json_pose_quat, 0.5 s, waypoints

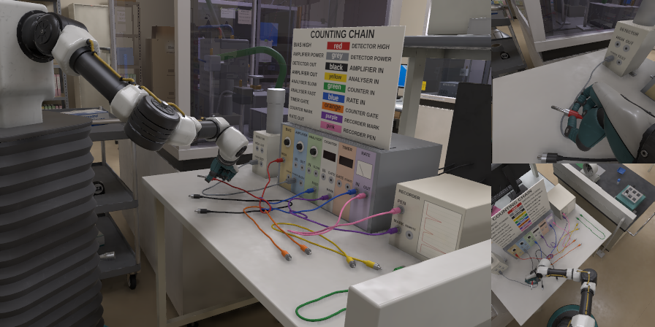R 387 -376 838, -10 52 -85, 99 16 -2, 1, tips 18 35 106, 18 57 107, 7 45 63, -10 43 56, -22 42 51. Base. Camera -703 -1078 1266, 85 45 -27, 47 -88 3
{"arm": {"position": [0.387, -0.376, 0.838], "rotation": [0.214, -0.626, -0.730, -0.170], "gripper": 0.001, "thumb": [0.018, 0.035, 0.106], "index": [0.018, 0.057, 0.107], "middle": [0.007, 0.045, 0.063], "ring": [-0.010, 0.043, 0.056], "little": [-0.022, 0.042, 0.051]}, "base": [0.000, 0.000, 0.000]}

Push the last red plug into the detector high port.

{"arm": {"position": [0.460, -0.336, 0.853], "rotation": [0.172, -0.749, -0.604, -0.211], "gripper": 0.000, "thumb": [0.020, 0.050, 0.097], "index": [0.021, 0.042, 0.099], "middle": [0.007, 0.045, 0.062], "ring": [-0.010, 0.042, 0.056]}}
